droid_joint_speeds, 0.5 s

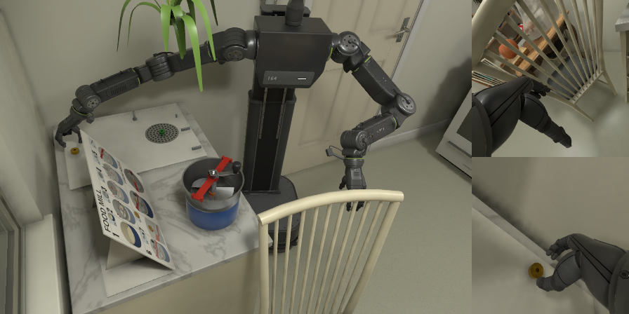R joints -26 65 39 49 52 -48 25, 232 -832 61, 0 0 -100, 31 -95 0, 43, tips 12 12 104, 20 68 106, 6 68 105, -8 34 55, -18 33 50. L joints 47 44 -66 107 28 -72 62, 533 159 60, 0 0 -100, -100 0 0, 81, tips 13 10 103, 18 -89 104, 3 -89 105, -11 -90 102, -24 -88 86. Torso joints 740. Base. Camera 1280 -320 898, -75 9 -65, 7 100 6

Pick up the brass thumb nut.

[0.26, -0.04, -0.23, -0.21, 0.01, 0.15, -0.10, 0.65, 0.001, 0.015, 0.000, 0.000, -0.020, 0.000, 0.000, -0.018, 0.000, 0.000, 0.000, 0.000, 0.000, 0.000, 0.000, 0.00, 0.00, 0.00, 0.00, 0.00, 0.00, 0.00, 0.00, 0.000, 0.000, 0.000, 0.000, 0.000, 0.000, 0.000, 0.000, 0.000, 0.000, 0.000, 0.000, 0.000, 0.000, 0.000, 0.000, 0.000, 0.000, 0.000]
